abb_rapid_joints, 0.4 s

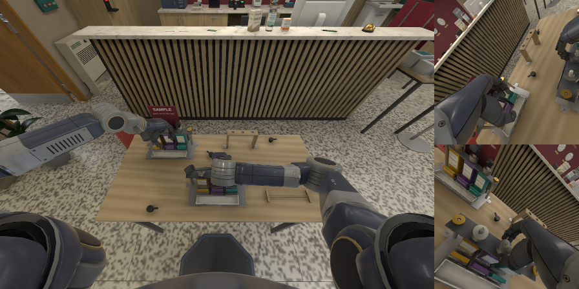R joints 20 55 -96 110 18 -94 85, 407 2 155, 0 0 -100, 100 2 0, 31, tips 16 23 124, 24 69 125, 6 69 126, -10 42 56, -22 42 51. L joints 66 91 -98 103 87 -45 3, 498 222 244, 0 0 -100, -82 57 0, 41, tips 15 -19 124, 24 -75 126, 6 -75 126, -10 -40 66, -21 -39 59. Torso joints 646. Base. Head 0 52. Camera 109 3 721, 61 0 -79, 0 -100 0
T_ROB_R: MoveAbsJ [20.1,55.2,-96.0,110.0,18.1,-94.3,84.8], vmax, fine, tool0;
T_ROB_R: g_MoveTo 30.6;
T_ROB_R: Set_thumb [15.6,23.3,124.3];
T_ROB_R: Set_index [24.0,69.1,125.4];
T_ROB_R: Set_middle [6.0,68.8,125.6];
T_ROB_R: Set_ring [-9.7,42.2,56.2];
T_ROB_R: Set_little [-21.8,41.8,50.8];
T_ROB_L: MoveAbsJ [65.9,90.7,-98.0,102.9,87.0,-44.8,3.0], vmax, fine, tool0;
T_ROB_L: g_MoveTo 40.7;
T_ROB_L: Set_thumb [15.2,-19.1,124.3];
T_ROB_L: Set_index [23.8,-74.6,125.5];
T_ROB_L: Set_middle [5.8,-75.0,125.6];
T_ROB_L: Set_ring [-9.9,-39.9,65.9];
T_ROB_L: Set_little [-21.0,-38.8,59.3];
Set_torso [646.4];
Set_base [0.0,0.0,0.0];
Set_head [0.1,52.0];

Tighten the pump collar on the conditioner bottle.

T_ROB_R: MoveAbsJ [35.9,70.3,-105.4,110.0,45.0,-51.4,36.6], vmax, fine, tool0;
T_ROB_R: g_MoveTo 36.4;
T_ROB_R: Set_thumb [14.5,20.8,124.3];
T_ROB_R: Set_index [23.4,72.0,125.3];
T_ROB_R: Set_middle [6.1,71.8,125.5];
T_ROB_R: Set_ring [-9.7,41.9,56.9];
T_ROB_R: Set_little [-21.2,41.0,51.4];
T_ROB_L: MoveAbsJ [65.9,90.7,-98.0,102.8,87.1,-44.8,2.9], vmax, fine, tool0;
T_ROB_L: g_MoveTo 40.9;
T_ROB_L: Set_thumb [15.7,-18.3,124.4];
T_ROB_L: Set_index [23.8,-74.5,125.5];
T_ROB_L: Set_middle [5.8,-74.9,125.7];
T_ROB_L: Set_ring [-10.0,-40.5,65.3];
T_ROB_L: Set_little [-20.7,-38.8,59.3];
Set_base [-0.1,0.1,0.0];
